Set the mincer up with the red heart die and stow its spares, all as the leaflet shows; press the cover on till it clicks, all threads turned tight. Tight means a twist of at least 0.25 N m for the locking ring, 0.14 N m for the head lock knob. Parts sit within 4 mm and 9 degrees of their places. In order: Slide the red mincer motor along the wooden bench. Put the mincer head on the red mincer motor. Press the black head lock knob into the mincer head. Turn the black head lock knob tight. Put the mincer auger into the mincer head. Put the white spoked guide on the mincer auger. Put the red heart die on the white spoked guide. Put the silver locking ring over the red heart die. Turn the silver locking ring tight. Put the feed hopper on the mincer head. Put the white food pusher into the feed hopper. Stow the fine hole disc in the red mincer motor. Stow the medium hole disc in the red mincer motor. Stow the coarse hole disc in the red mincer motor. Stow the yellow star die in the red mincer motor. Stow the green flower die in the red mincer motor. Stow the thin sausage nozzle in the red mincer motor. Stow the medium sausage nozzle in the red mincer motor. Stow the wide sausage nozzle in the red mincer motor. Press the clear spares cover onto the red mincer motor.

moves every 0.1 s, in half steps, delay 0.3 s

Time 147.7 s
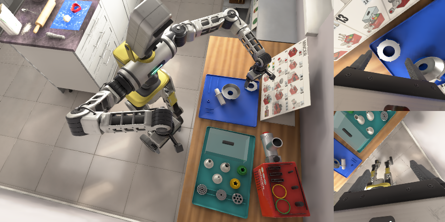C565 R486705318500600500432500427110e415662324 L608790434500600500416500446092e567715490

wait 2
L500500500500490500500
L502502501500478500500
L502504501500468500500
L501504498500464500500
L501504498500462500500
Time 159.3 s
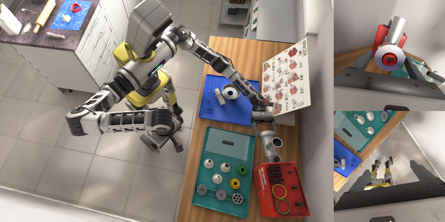C565 R486705319500600500432500427110e415662324 L609777344505497400403475496089e557753445

L500500500504498412490
L501500498504496392490
L501500498504496388490
L503500499504496388500
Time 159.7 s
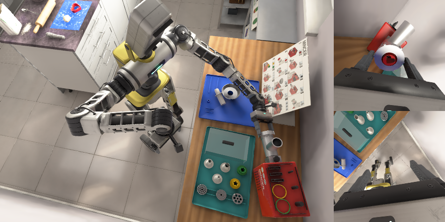C565 R486705318500600500432500427110e415662324 L609777344505497400408461497081e557753445

L503500499504496397500
L501500498503496435500
L500500500500498476500
hold
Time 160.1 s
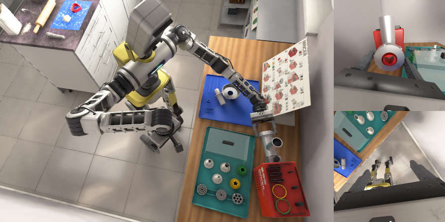C565 R486705319500600500432500427110e415662324 L609777344504497400409541495081e556754444

hold
L500500500497500547510
L500500500495502594508
L500500500494502611500
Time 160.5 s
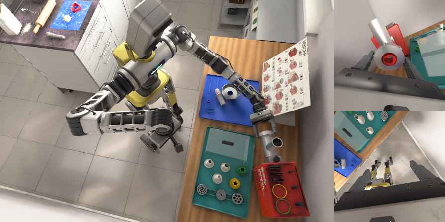C565 R486705319500600500432500427110e415662324 L609777344504497400425565495081e555755444

L500500500494504611500
L500500500494504611500
L500498500496502603500
L500500500497502565500
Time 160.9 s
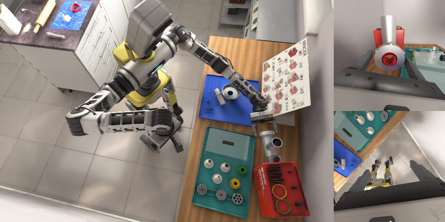C565 R486705319500600500432500427110e415662324 L609777344505497400401516495089e556754445

L500500500498500514460
L498500499502498457460
L500502500504498412460
L501502498507496391490
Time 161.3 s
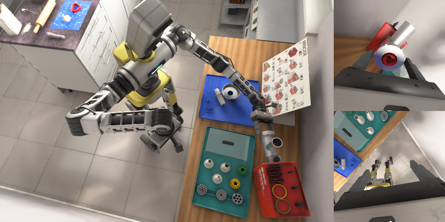C565 R486705319500600500432500427110e415662324 L609777344505497400413452497089e557753445

L501500498506496389490
L503500499506496389490e498500495
L503500499505496395500
L503500499503498434500
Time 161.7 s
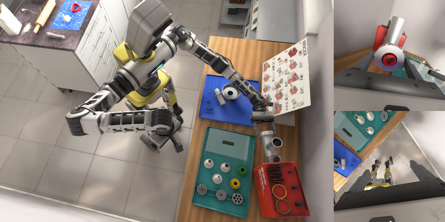C565 R486705319500600500432500427110e415662324 L609777344505497400400500495081e556754445

L503500499500498485510
L503500499498500543508
L500500500495502590500
L499500502493504609500
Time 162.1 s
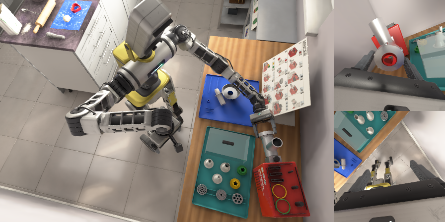C565 R486705319500600500432500427110e415662324 L609777344504497400424564495081e555754444

L498500499494504611500
L500500500494504611500
L500498500496504603500
L499500502497502565500
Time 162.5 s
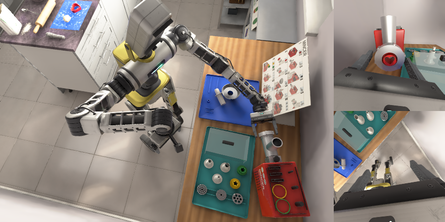C565 R486705319500600500432500427110e415662324 L609777344505497400401516495089e556754444

L500500500500500515460
L500502500502498457460
L501500498504496412460
L501500498504496392490
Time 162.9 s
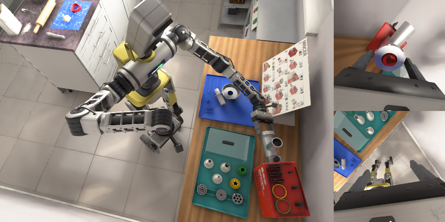C565 R486705319500600500432500427110e415662324 L609777344504497400414450498089e557753445

L503500499506496389490
L503498499506494389490
L503498499505496395500
L501498498501496435500
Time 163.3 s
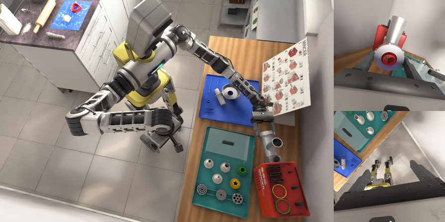C565 R486705319500600500432500427110e415662324 L609777344504497400400500496077e556754444

L501498498498498484512
L501498498496500542500
L500500500496502588500
L499502502495502609500
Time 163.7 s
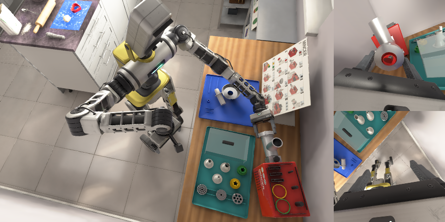C565 R486705318500600500432500427110e415662324 L609777344504497400423564495077e555755443

L500500500494502611500e509492509
L500502500494502611500
L499500502496504603500
L499500502496502564500
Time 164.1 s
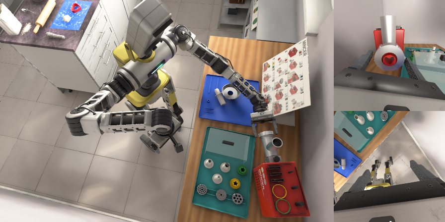C565 R486705318500600500432500427110e415662324 L609777344504497400401516495089e556754444

L500500500499500517460
L499502497502498457460
L501500498505498410460
L501500498507496391490
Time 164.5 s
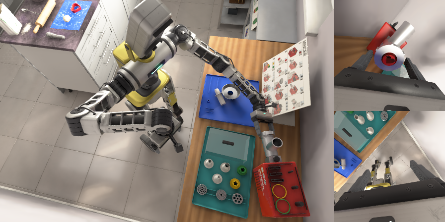C565 R486705319500600500432500427110e415662324 L609777344505497400414450498089e557753445

L501500498506496389490
L501498498506496389490
L501498498504496397500
L501498498503498435500
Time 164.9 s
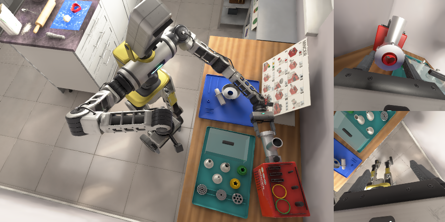C565 R486705319500600500432500427110e415662324 L609777344505497400400500495075e556754444

L501498498500498476500
hold
hold
L501500498497500547514
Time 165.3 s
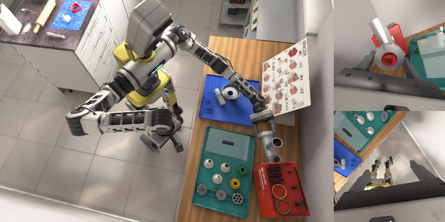C565 R486705319500600500432500427110e415662324 L609777344505497400423564495075e555755444

L499500497495502594500
L498500499494504611500
L499500502494504611500
L501500503494502611500
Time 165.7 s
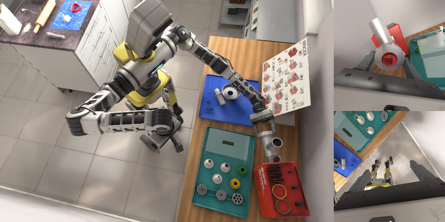C565 R486705319500600500432500427110e415662324 L609777344505497400417555495081e555755444

L500500500496502603500
L500502500497502565500
L500500500500500515460
L500500500502498457460
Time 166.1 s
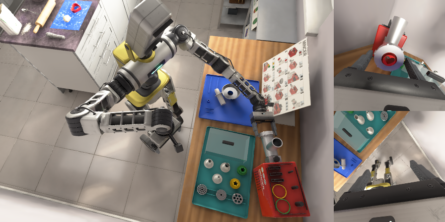C565 R486705319500600500432500427110e415662324 L609777344505497400403475496089e556754444

L500500500504498412460
L500500500504496392490
L500500500504496388490
L503500499506496389490
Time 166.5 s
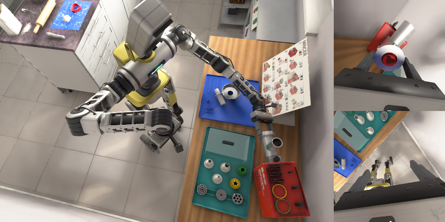C565 R486705318500600500432500427110e415662324 L609777343505497400408461497075e557754445

L503500499505496395500e499498497
L502500501503498434500
L502500501500498485514
L500500500498500543500
